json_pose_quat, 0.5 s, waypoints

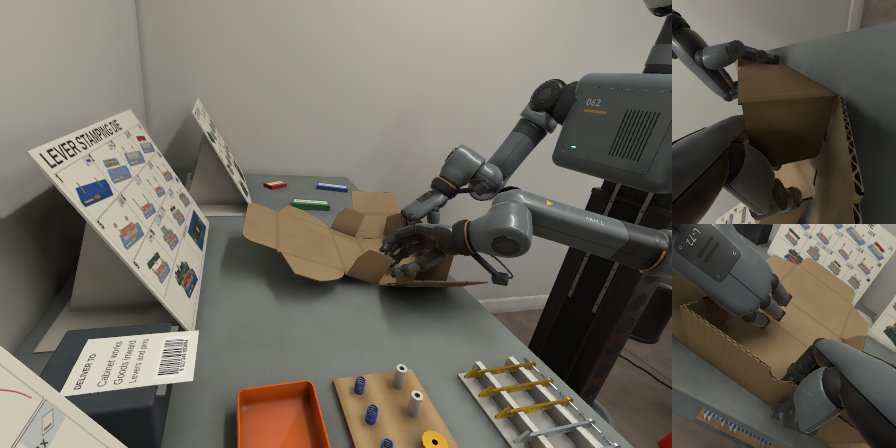R 558 -55 25, -8 11 -99, 99 -14 -9, 0, tips 16 33 123, 23 46 123, 6 47 121, -12 46 120. L 679 44 38, 77 -18 -61, 23 97 0, 32, tips 17 -22 124, 26 -70 124, 6 -71 124, -15 -71 121. Base. Camera 1037 574 369, -35 -86 -38, -94 33 11
{"right": {"position": [0.558, -0.055, 0.025], "rotation": [0.067, -0.755, -0.653, -0.005], "gripper": 0.000, "thumb": [0.016, 0.033, 0.123], "index": [0.023, 0.046, 0.123], "middle": [0.006, 0.047, 0.121], "ring": [-0.012, 0.046, 0.120]}, "left": {"position": [0.679, 0.044, 0.038], "rotation": [0.438, 0.102, 0.892, -0.051], "gripper": 0.032, "thumb": [0.017, -0.022, 0.124], "index": [0.026, -0.070, 0.124], "middle": [0.006, -0.071, 0.124], "ring": [-0.015, -0.071, 0.121]}, "base": [0.000, 0.000, 0.000]}

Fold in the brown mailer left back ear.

{"right": {"position": [0.558, -0.057, 0.008], "rotation": [0.070, -0.757, -0.650, 0.002], "thumb": [0.021, 0.066, 0.109], "index": [0.023, 0.034, 0.116], "middle": [0.006, 0.042, 0.120], "ring": [-0.013, 0.043, 0.119]}, "left": {"position": [0.676, 0.062, 0.121], "rotation": [0.290, 0.095, 0.952, -0.032], "gripper": 0.031, "index": [0.025, -0.070, 0.124], "ring": [-0.014, -0.071, 0.121]}}
